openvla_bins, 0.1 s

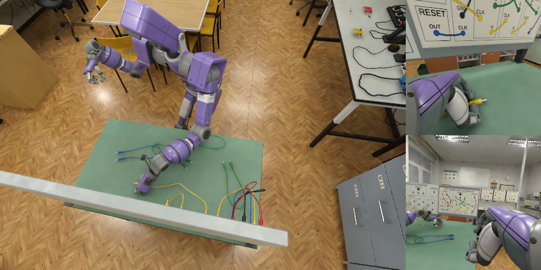R -588 -294 1097, 41 83 37, -37 53 -76, 10, tips 18 29 107, 17 65 108, 6 44 74, -10 40 66. L -347 270 1034, -50 28 82, 29 -84 46, 3, tips 18 -34 107, 19 -59 108, 7 -44 74, -10 -40 66. Base. Camera 1018, -4 -49 -87

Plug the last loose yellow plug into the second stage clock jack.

128 128 128 128 128 128 27 128 128 128 128 128 128 128 128 128 128 128 128 128 128 128 128 128 128 1 128 128 128 129 129 128 128 128 128 128 128 128 128 128 128
